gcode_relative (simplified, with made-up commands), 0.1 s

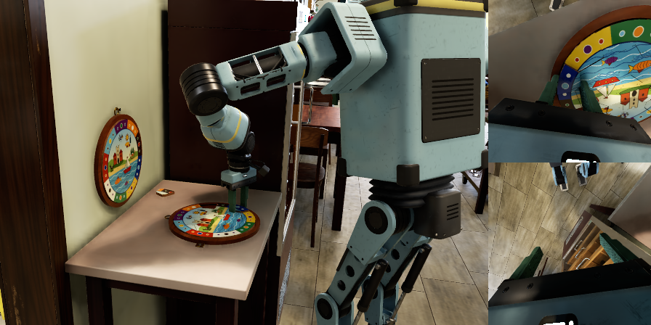R 286 -89 330, 0 0 -100, 0 100 0, 110. L 268 357 28, 0 0 -100, -28 96 0, 41. Base. Camera -816 1038 569, 80 -52 -30, -53 -85 4

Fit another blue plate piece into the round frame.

T2 G91 G1 X0.0 Y0.0 Z0.0 A0.0 B0.0 C0.0 S38.2
